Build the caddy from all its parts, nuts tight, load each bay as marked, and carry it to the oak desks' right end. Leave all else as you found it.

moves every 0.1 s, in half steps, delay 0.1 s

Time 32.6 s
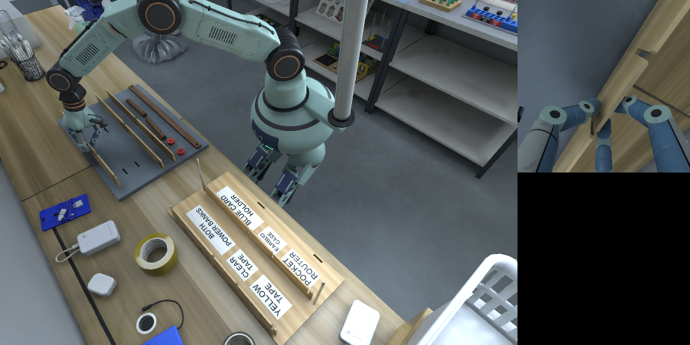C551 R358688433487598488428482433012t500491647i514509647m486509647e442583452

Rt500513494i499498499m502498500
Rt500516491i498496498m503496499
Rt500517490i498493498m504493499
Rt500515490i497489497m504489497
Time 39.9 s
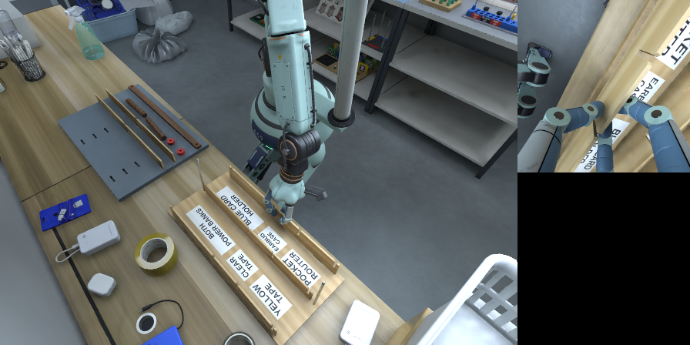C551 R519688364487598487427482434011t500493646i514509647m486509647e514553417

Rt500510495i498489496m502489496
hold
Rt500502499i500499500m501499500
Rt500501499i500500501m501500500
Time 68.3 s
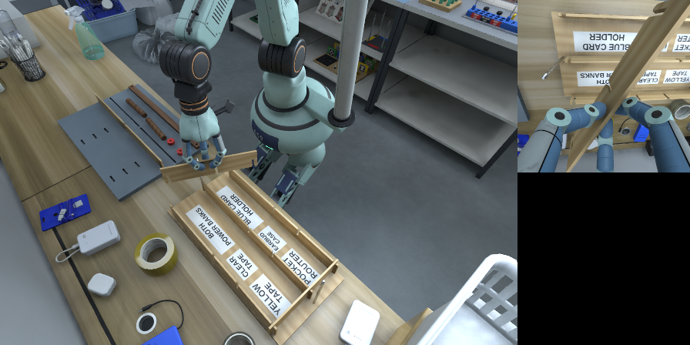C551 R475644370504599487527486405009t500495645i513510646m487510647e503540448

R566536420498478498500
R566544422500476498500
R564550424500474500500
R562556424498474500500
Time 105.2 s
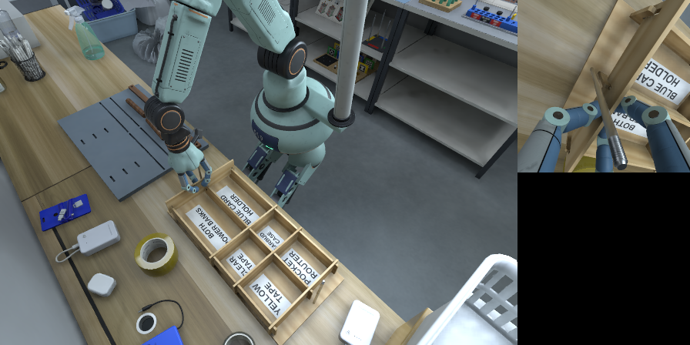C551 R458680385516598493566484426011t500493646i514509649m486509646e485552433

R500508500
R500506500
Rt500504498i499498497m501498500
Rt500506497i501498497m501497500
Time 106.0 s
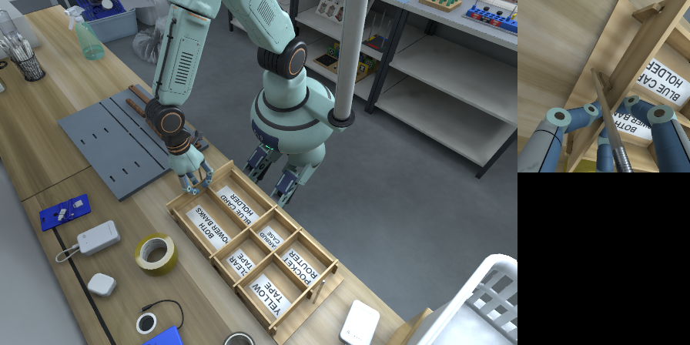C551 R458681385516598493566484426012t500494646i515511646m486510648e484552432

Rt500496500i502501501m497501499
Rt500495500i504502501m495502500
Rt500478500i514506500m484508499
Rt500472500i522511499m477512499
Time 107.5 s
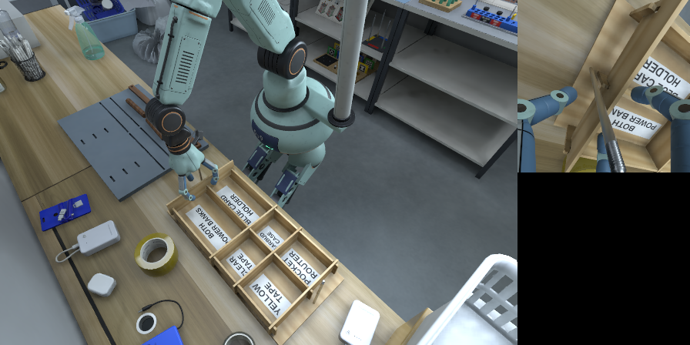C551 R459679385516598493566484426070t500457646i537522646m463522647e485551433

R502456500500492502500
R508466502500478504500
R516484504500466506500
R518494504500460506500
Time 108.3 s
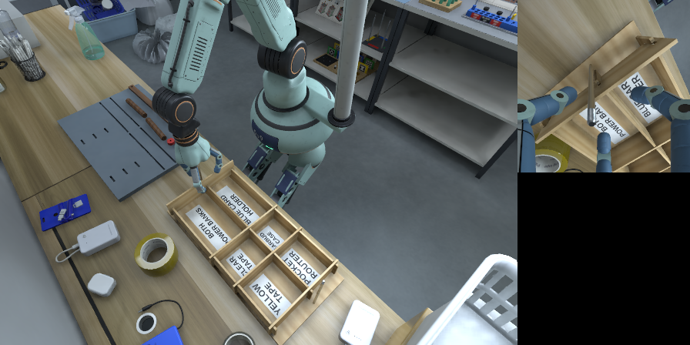C551 R464672386510600498593490463070t500457646i537522646m463522647e492547437

R518498506500460506500
R516500504500460506500
R516502504498460506500
R518504504498458508500
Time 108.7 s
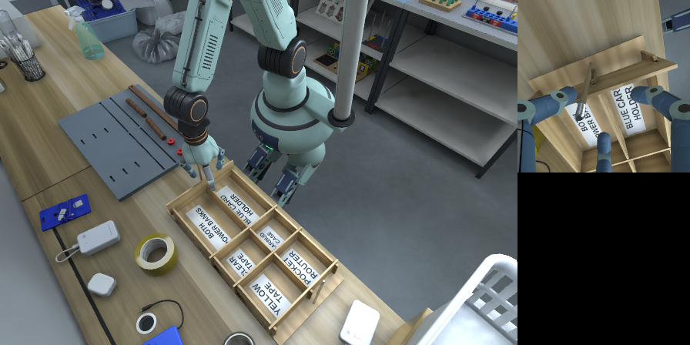C551 R468672387505600500600495493070t500457646i537522646m463522647e495545438

R516506506500460508500
R516506504500466506500
R512506502500474504500
R506504502500484502500
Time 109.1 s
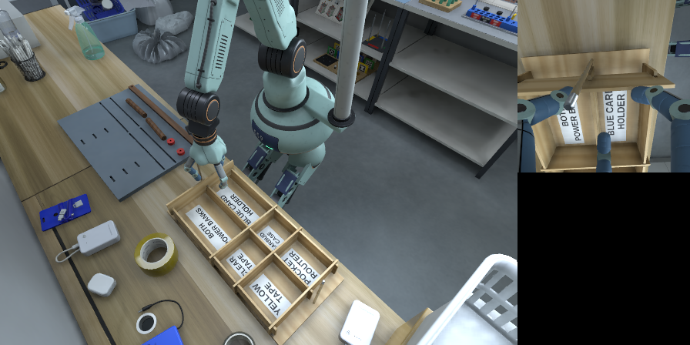C551 R471674388500600500598500519070t500457646i537522646m463522647e497544438

hold
hold
hold
R500502500
R500506500498502500500
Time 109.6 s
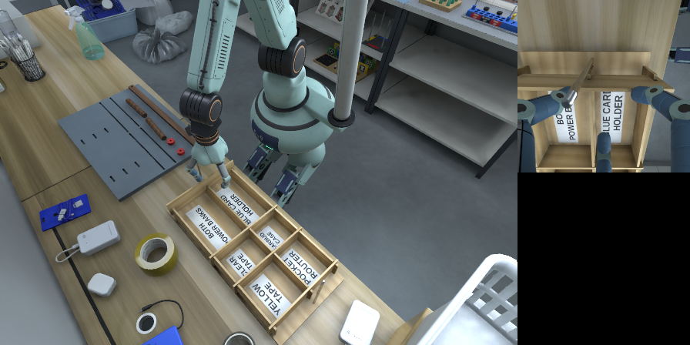C551 R471674388500600500598500521070t500457646i537522646m463522647e497544438

R500510500
R500512500
R500512500
R500514498
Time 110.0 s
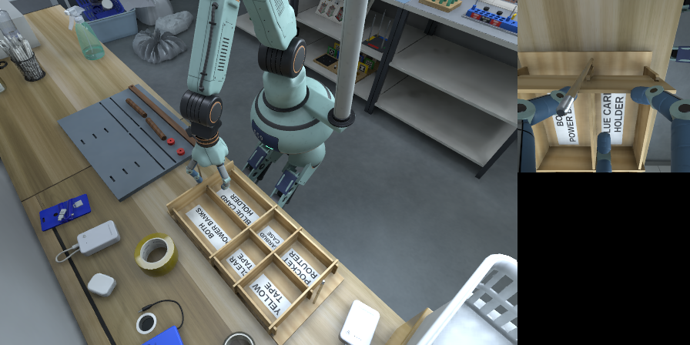C551 R471676388500600500598500521070t500457646i537522646m463522647e496545437

R502514500
R502512500
R500510500
R500510500
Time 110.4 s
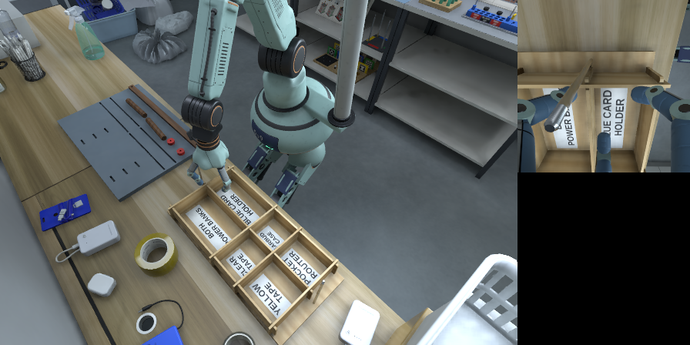C551 R471679388500600500598500521070t500457646i538522646m463522647e495546435

R500510500
R500512500
R500512500
R500512500
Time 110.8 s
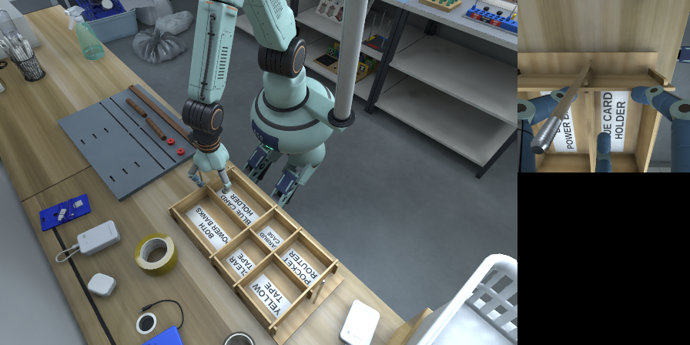C551 R471681388500600500598500521070t500457646i538522646m463522647e494547434

R500508500
hold
hold
R500486500t500505500i497498501m504497500
R500466498
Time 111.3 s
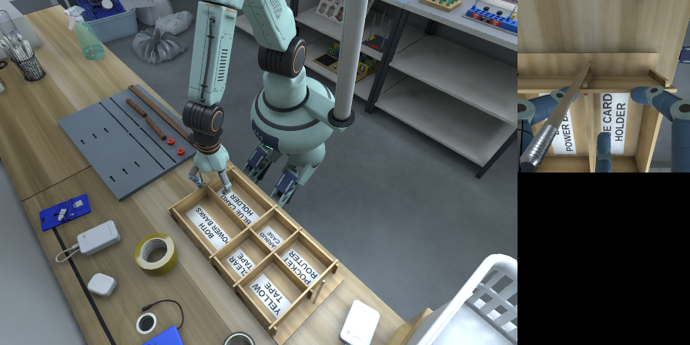C551 R471681388500600500598500521070t500457646i537522646m463522647e494547434

R500442496t500505500i496497500m504497500
R500424494t500504500i496497500m504498500
R502408490t500507499i491495498m509495498
R500402490502504500500t500520494i476486491m525486491
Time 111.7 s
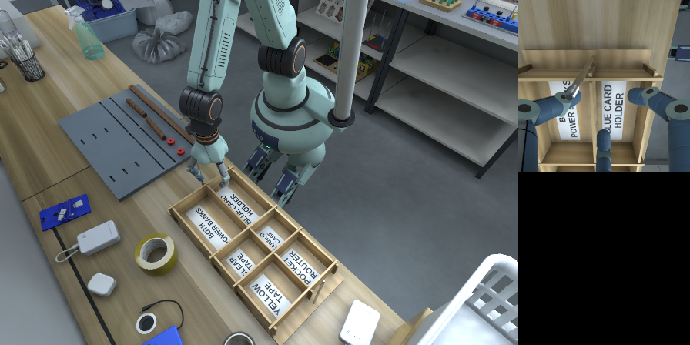C551 R471668387500600499598500521058t500464646i533519647m468519647e500542443

R486412508502518500500t500505499i493496499m507496499
R472434528500536498500t500494501i506504502m493504502
R460464546500552498500
R452488556500562500500t500493502
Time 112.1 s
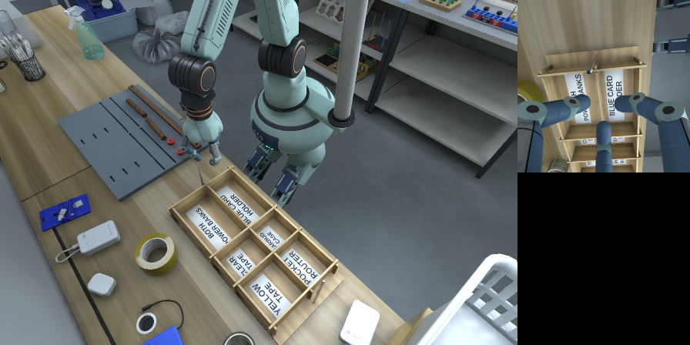C551 R467651390500600499600500502044t500469645i525515645m475514645e504538453

R448500558502568500500
R448502558502568500500
R450502558500568500500
R448500560500568502500
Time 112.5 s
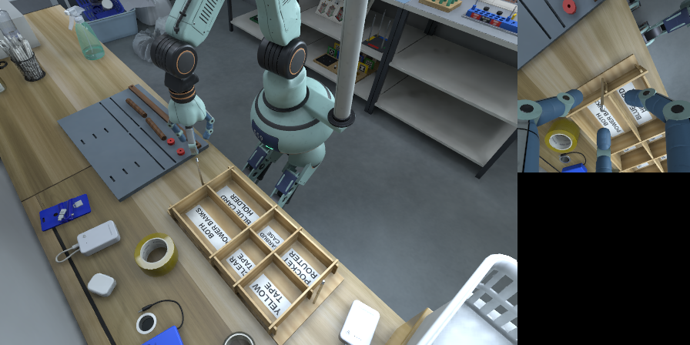C551 R456650403501600499588499453055t500464647i531518646m469518646e505538456

R450500560502566502500
R448500562502566500500
R444502566502560500500
R438506572502554500500
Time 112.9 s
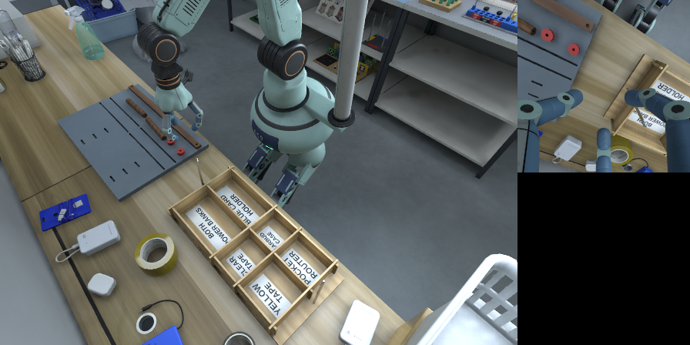C551 R445650416500600499555499417055t500464647i531518646m469518646e504538457

R440524570502556500500
R446546562502560502500
R450560556502564502500
R454564554500566502500
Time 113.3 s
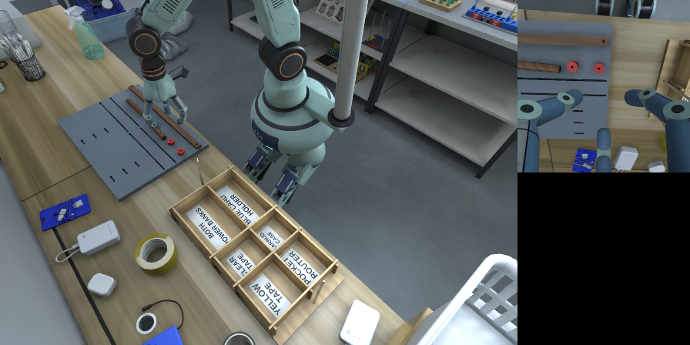C551 R432657431500600500514500401055t500464647i531518646m469518646e494540455

R456564552500566502500
R458566552502568500500
R456566550502568500500
R456564550502566502500
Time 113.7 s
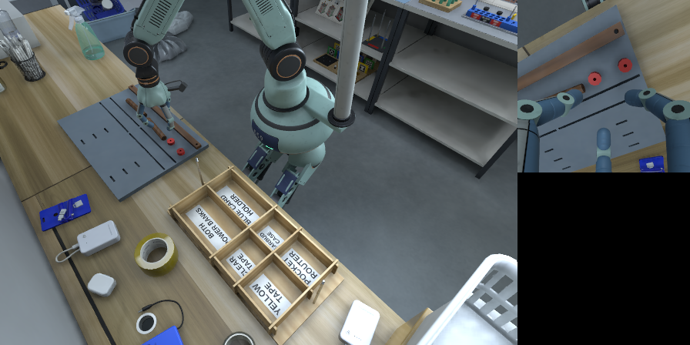C551 R423671442501600500464500407055t500464647i531518646m469518646e480547454

R462558546500560502500
R468548540500552502500
R474538532500540502500
R480528522502528500500
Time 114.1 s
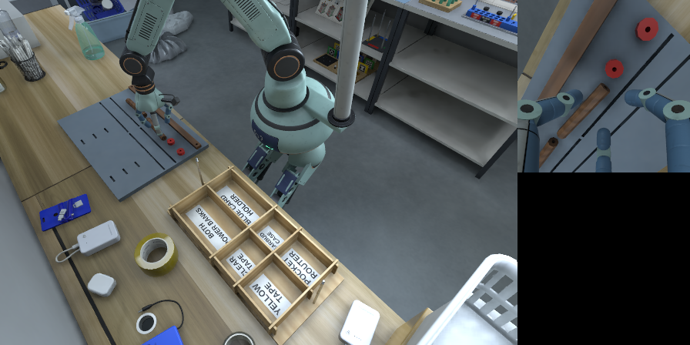C551 R415683452500600500429500430055t500464647i531518646m469518646e469553455

R490514512502516500500
hold
R502500500
hold
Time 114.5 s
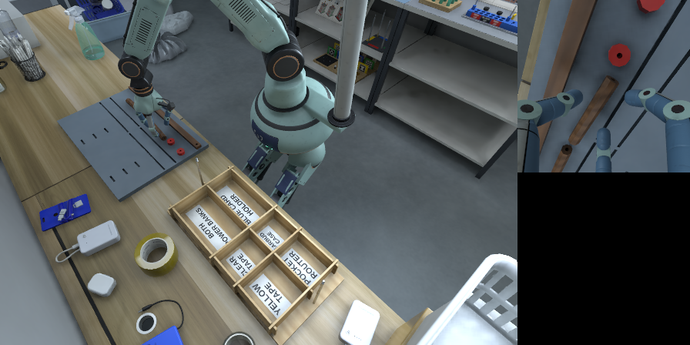C551 R413686454500600501422500437055t500464647i531518646m469518646e467554455

R500502498
R500514500
R500530500
R500536500498500500500
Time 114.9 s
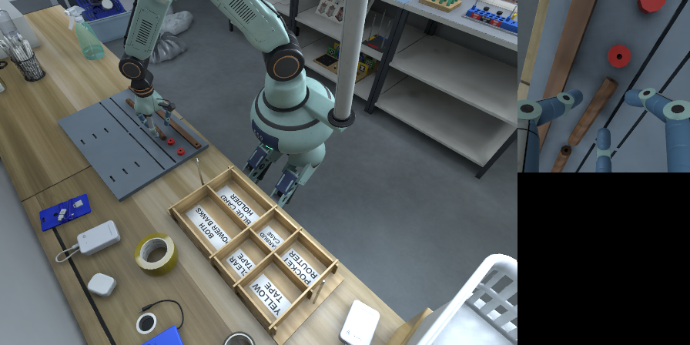C551 R413688454500600501422500437055t500464647i531518646m469518646e465556455

R500534498
R500520500
R500508500
hold
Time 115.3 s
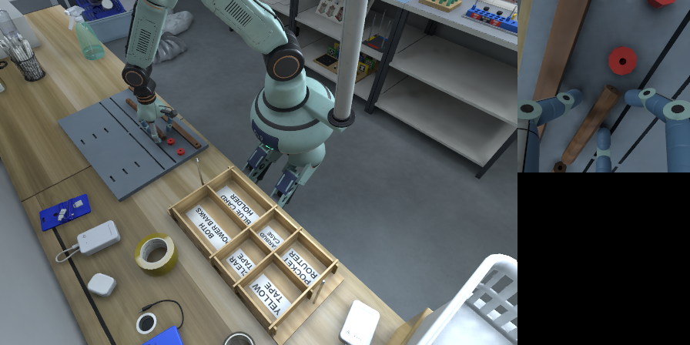C551 R413694454500600500422500437055t500464647i531518646m469518646e462559455

R500500500
Rt500510500i491494500m508495500
Rt500516501i489493501m511494501
Rt500516500i489493500m511494500
Rt500512500m508496500
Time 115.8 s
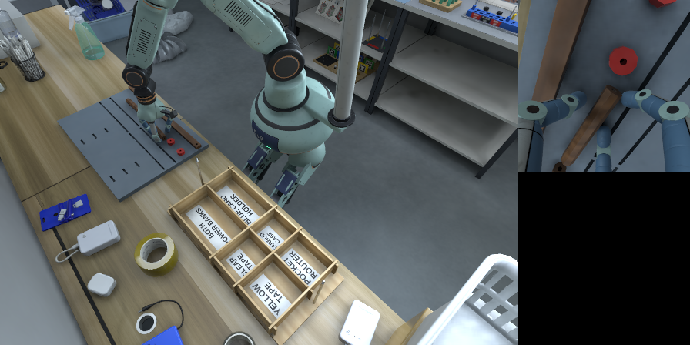C551 R413694454500600500422500437036t500476647i523513647m476514647e462559455

Rt500507499
Rt500510498i496497499m505496499
Rt500513496i494495499m506494498
Rt500516494i493493498m506491497
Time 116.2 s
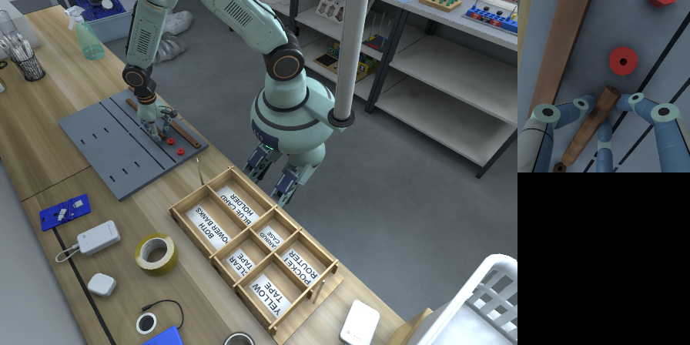C551 R413694454500600500422500437027t500482648i520513647m481513647e462559455

Rt500517492i492490497m506489496
Rt500517490i493487495m506486495
Rt500518489i494484494m506484494
hold
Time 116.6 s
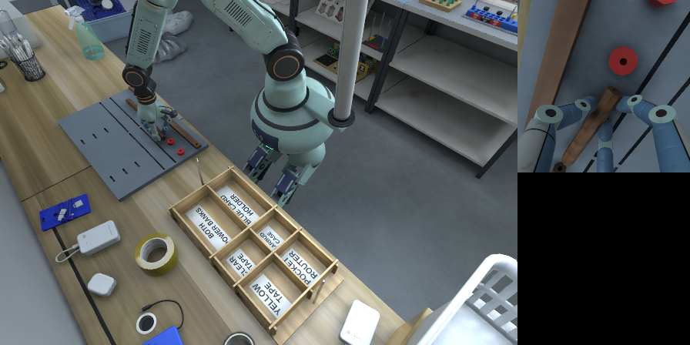C551 R413694454500600500422500437025t500483647i517513647m482513647e462559455

hold
R500482500
R502462498
R508450492498500498500
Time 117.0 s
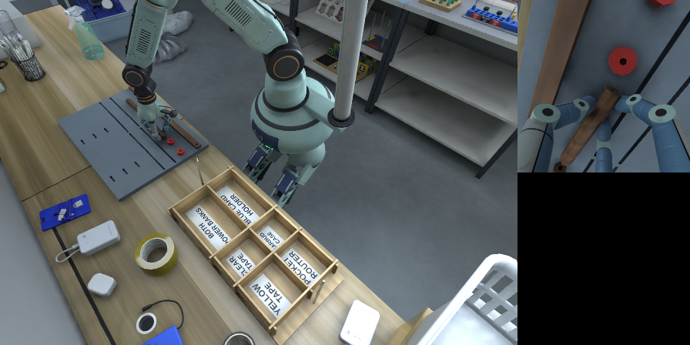C551 R413691454500600500422500437024t500482647i517512647m482511647e464556455

R514446484496498496500
R528444466492496490500
R542442450488496484500
R550440438486496482500t500504499i501498500m500499500
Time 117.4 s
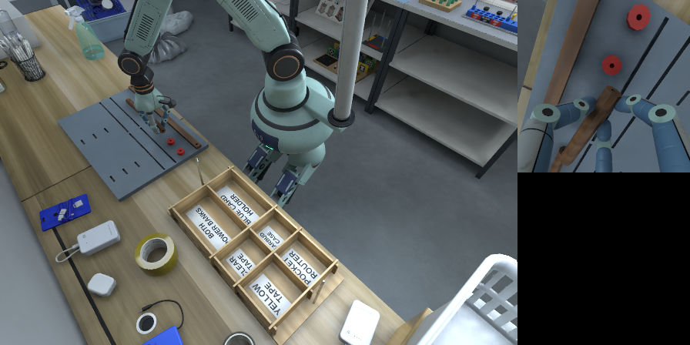C551 R419678447507600494424501436024t500482647i517512647m482511647e473550455

R554438432484494480500t500506499i502497500m501498500
R556436430484494480500t500509498i503496499
R558436428484496478500t500513496i502494498m502495499
R558436430482496478500t500515494i501492498m502492498
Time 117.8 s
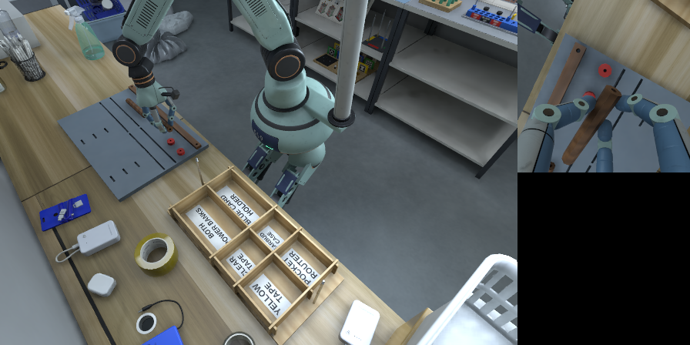C551 R431664432521597484426505433026t500482648i519513647m482514647e482545454

R556436428482494478500t500516492i500490498m502489497
R556436428482494478500
R556436428482494478500
R558436430482494478500
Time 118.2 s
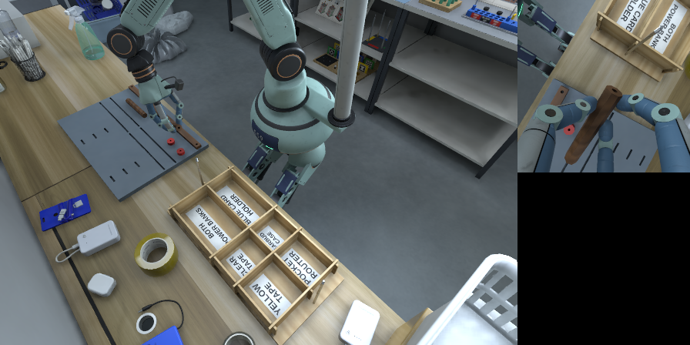C551 R442652418534591475430507429026t500483648i520513647m482514647e489542454

R556438430484496480500t500502498i498497500m500496499
R556436428484496480500t500503498i497495500m499493499
R558438428482494478500t500506496i496494500m499490498
R558444428482496480500t500510495i495492499m499489497
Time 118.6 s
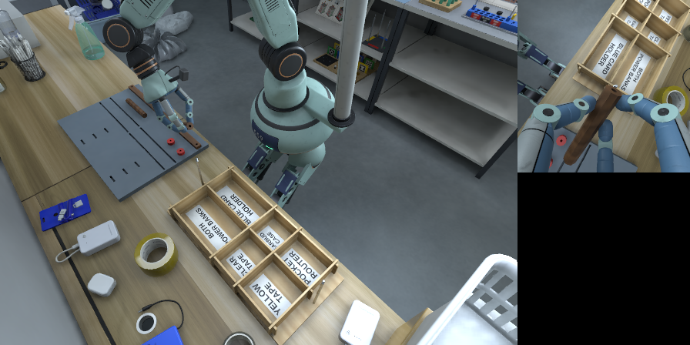C551 R455638402547582467433508426026t500481648i518512647m481512647e494541453

R560454424486496482500t500514494i496491498m501489497
R566470418490496486500t500518493i497490497m503491497
R569488412490498488500
R569498412490498488500
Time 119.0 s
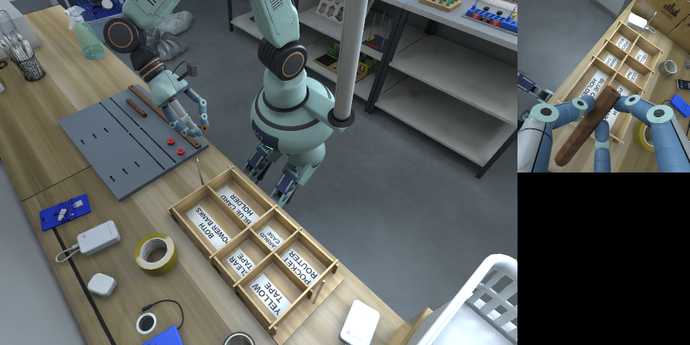C551 R469629386557573461437509423025t500481648i517512648m480509646e497540452

R570502414488498486500
R570502414486498484500
R571502412486498484500
R569504412486496484500
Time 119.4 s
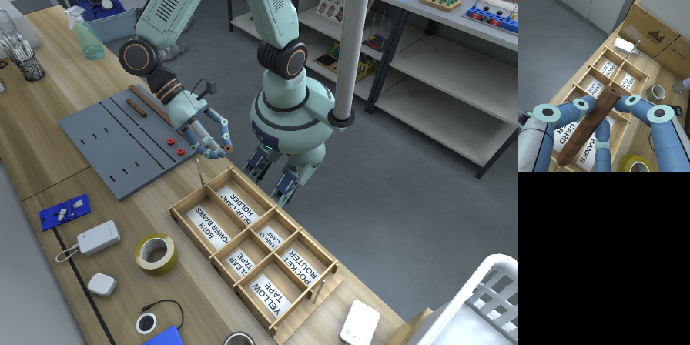C551 R485629367565563457439508421025t500481648i517512648m480510646e495542446

R569504412484496482500
R569504412484496482500
R569504412486498482500
R569504412486498482500
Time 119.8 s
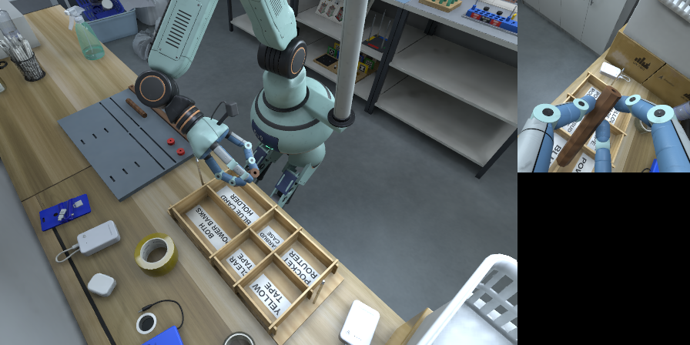C551 R501629348573550454443507418025t500481648i517512648m480510646e493547435

R569504412484496482500
R571504412484496482500
R569504412484498482500
R569508412482496478500
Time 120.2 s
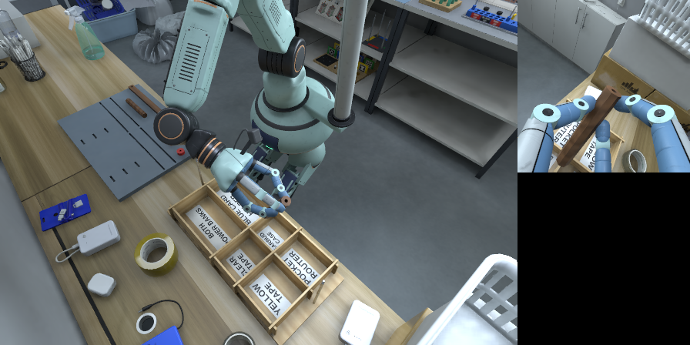C551 R518629327581533452447505415025t500481648i517512648m480510646e493555422

R568512414480494474500
R562514422478494474500
R552514434480496476500
R538512452484498480500
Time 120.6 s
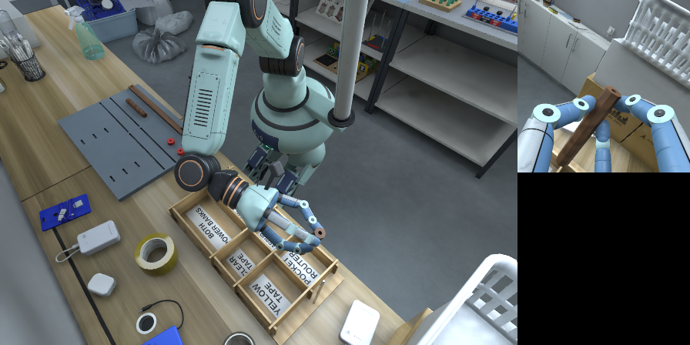C551 R531631311587511453452502412025t500481648i517512648m480510646e494568406

R526510468488498484500
R512508482492500490500
R504504494496500496500
hold
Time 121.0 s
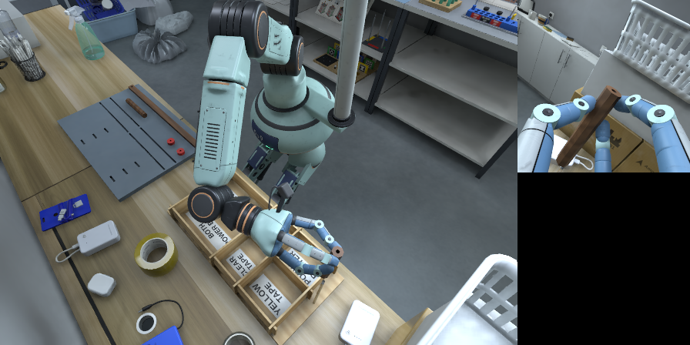C551 R535632306588502453453500412025t500481648i517512648m480510646e494574400

hold
R498504500496500500500
R498510500492500500500
R498512500492500498500
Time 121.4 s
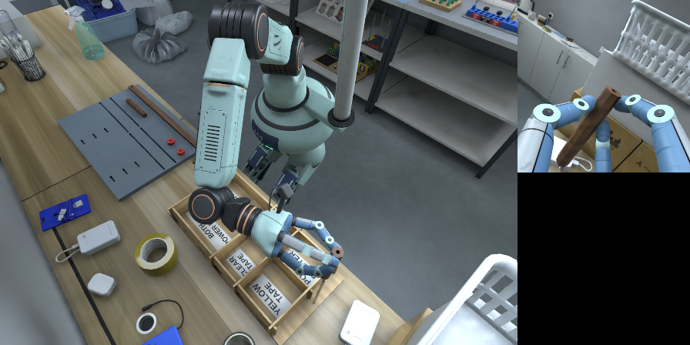C551 R535633306588500453453497412025t500481648i517512648m480510646e494575400

R498510500494500498500
R498508500496500500500
R500506502496500500500
R500504502
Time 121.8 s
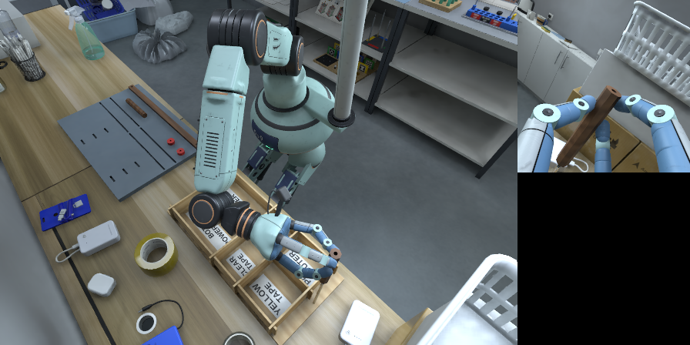C551 R534634306588498453453495412025t500481648i517512648m480510646e494577399

R500502500
hold
hold
R500502500
R500504500
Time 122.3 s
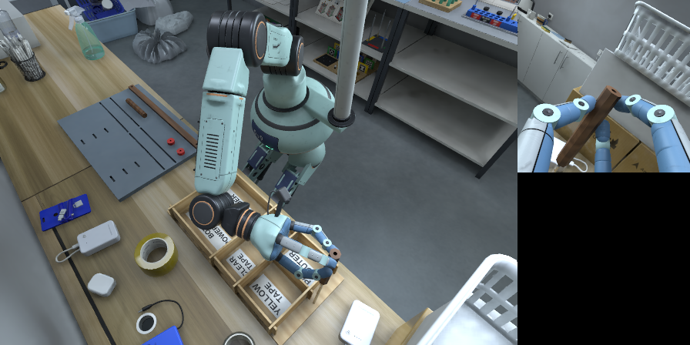C551 R534635307588497453453494412025t500481648i517512648m480510646e493577398

R500506500
R500508500
R500508500
R500508500
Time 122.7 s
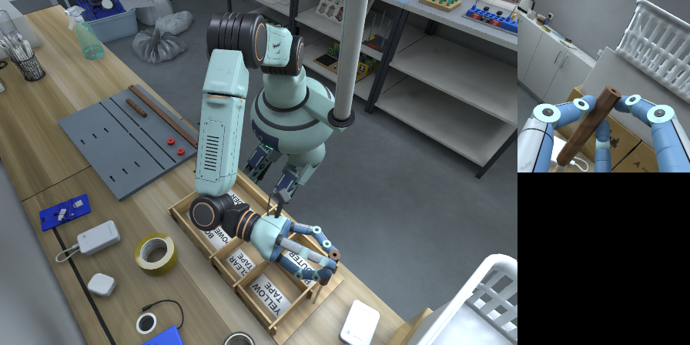C551 R535636307588497453453494412025t500481648i517512648m480510646e493578398

R500506500
R500506500
R500506500
hold
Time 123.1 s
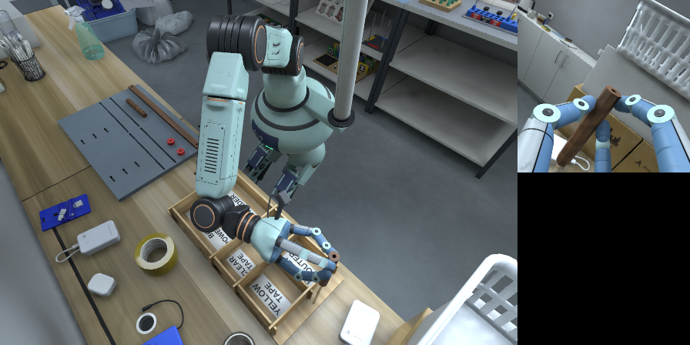C551 R535638307588497453453494412025t500481648i517512648m480510646e493579397

hold
hold
R500518500
R500538500
R500554500
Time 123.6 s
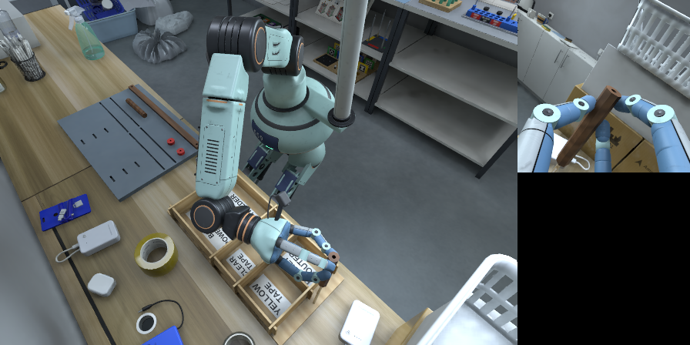C551 R535642307589497454453494412025t500481648i517512648m480510646e493581396

R500562500
R500566500502500504500
R500566500506502510500
R500560500510502518500
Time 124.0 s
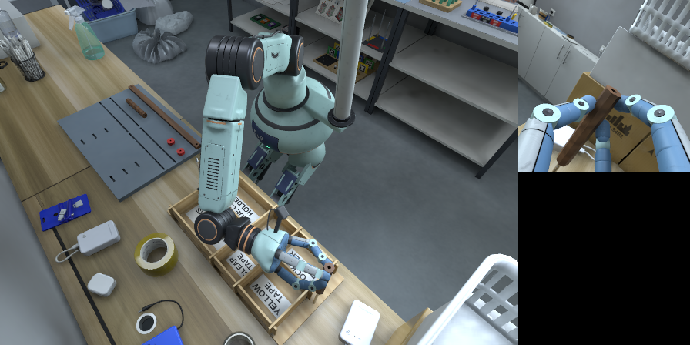C551 R535654306588499453453494412025t500481648i517512648m480510647e492589392

R500556500512502524500
R500552500514502528500
R500548500514502526500
R500538500510500518500
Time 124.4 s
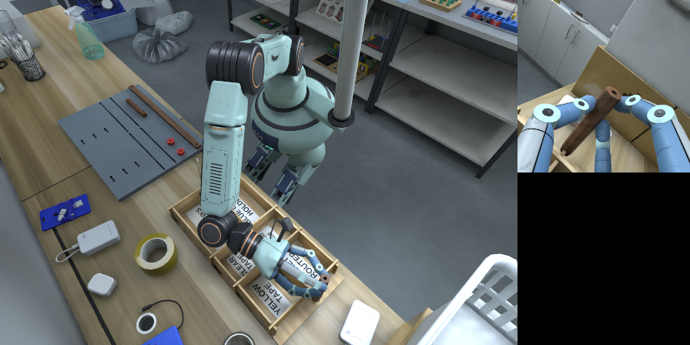C551 R535666306586519453453494412025t500481648i516512647m480510647e492588392

R502528500506500510500
R502522500
R500518500
R500512498500500502500
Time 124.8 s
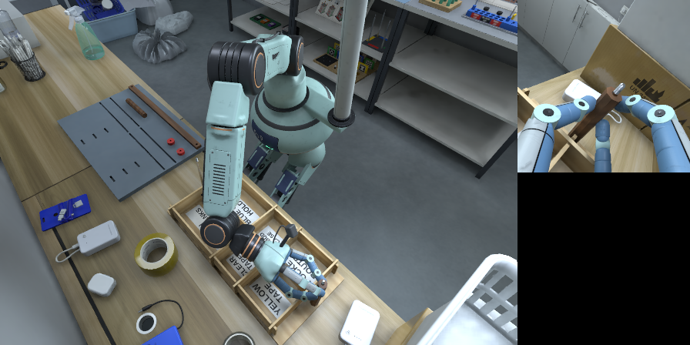C551 R535673307585526454453494412024t500482648i517512647m481510646e493590391

hold
Rt500504499i502498499m501501501
Rt500507497i503497498m502502501
Rt500506497i502497498
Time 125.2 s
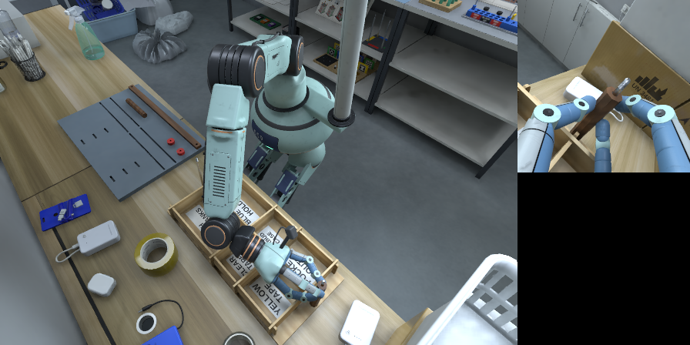C551 R535674307585526454454494412026t500481648i518513647m482511647e493590391

R500498498t500503499i500498500m500499500
Rt500499500i499499501m498498499
R498498498t500497500i501500501m496500499
R498498498t500495499i504502500m494501499
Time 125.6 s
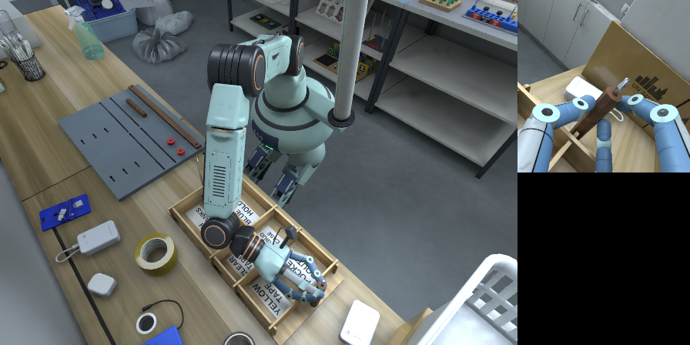C551 R534673306585526454454494412028t500479648i518513647m481511647e493590391

R498498498t500483498i515507499m486508500
R496496500t500483498i513505499m489507500
R490486504t500489499i509503499m493505500
R482476510t500498500
